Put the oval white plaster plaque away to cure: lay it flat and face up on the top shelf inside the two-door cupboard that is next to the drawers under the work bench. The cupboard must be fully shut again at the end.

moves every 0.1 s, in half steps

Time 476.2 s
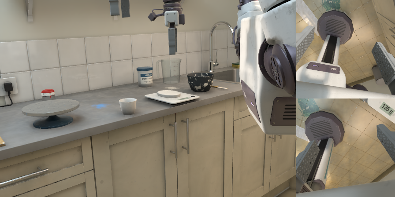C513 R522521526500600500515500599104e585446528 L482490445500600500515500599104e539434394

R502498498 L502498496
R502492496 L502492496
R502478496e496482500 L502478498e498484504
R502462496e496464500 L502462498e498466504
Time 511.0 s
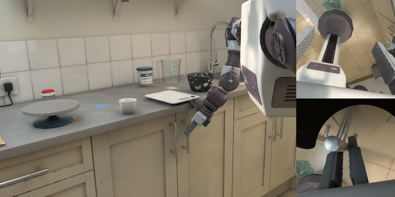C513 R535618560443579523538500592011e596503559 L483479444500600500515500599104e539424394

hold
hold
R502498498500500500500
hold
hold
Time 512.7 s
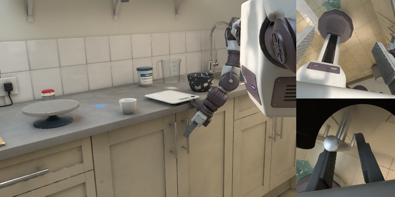C513 R535618560444579523538500593034e596503559 L482479445500600500515500599104e538424394

R507488495502502500500
R517474492502502500509
R532456486502500502500
R543442481500498502526
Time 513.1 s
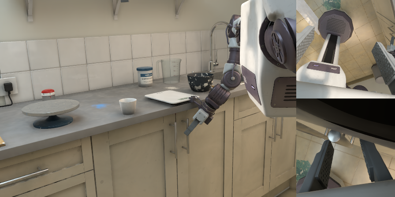C513 R538614559443579524539500592045e597499559 L482480445500600500515500599104e538424394

R549430476498498504500
R550424472495496505531
R544430471495496505500
R533440474497496506500
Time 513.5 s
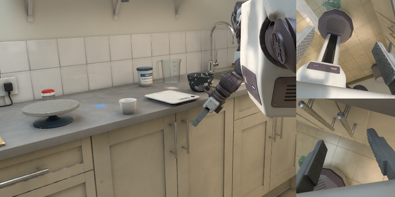C513 R547600555441578521537503593075e601485556 L483479444500600500515500599104e538424394

R520460482497496506500
hold
hold
hold
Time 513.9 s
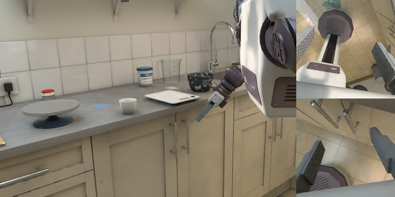C513 R550595553439577519535505594080e602481554 L482479444500600500515500599104e538424394

hold
hold
hold
hold
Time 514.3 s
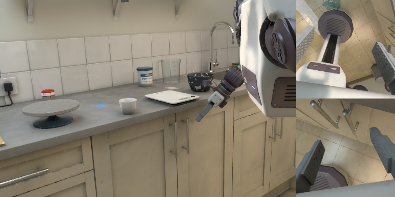C513 R550595553439577519535505594080e602481554 L482479444500600500515500599104e538424394

hold
hold
hold
hold
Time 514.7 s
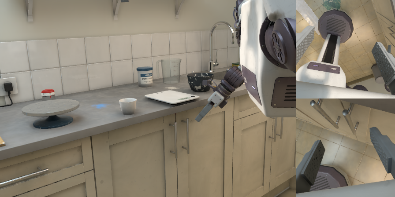C513 R550595553439577519535505594080e602481554 L482479445500600500515500599104e538424394

hold
hold
hold
hold
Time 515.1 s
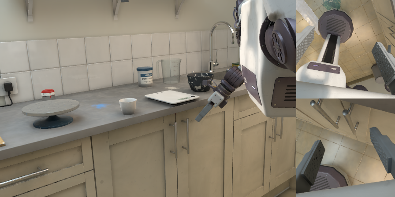C513 R550595553439577519535505594080e602481554 L482479445500600500515500599104e538424394

done
